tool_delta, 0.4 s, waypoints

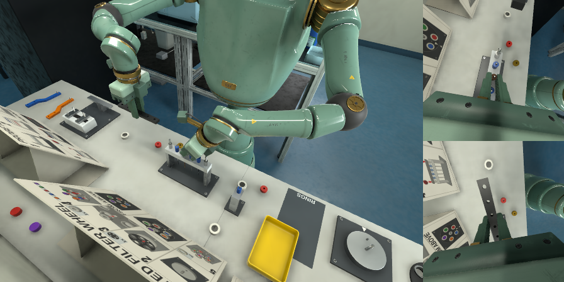R -209 449 537, 1 100 0, 49 -1 87, 17. L -53 516 441, -50 82 28, 49 0 87, 10. Base. Camera 642, 4 73 69, 100 -5 0

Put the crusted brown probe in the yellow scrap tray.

R500500500500500500483 L554509422500500500490 B500500500
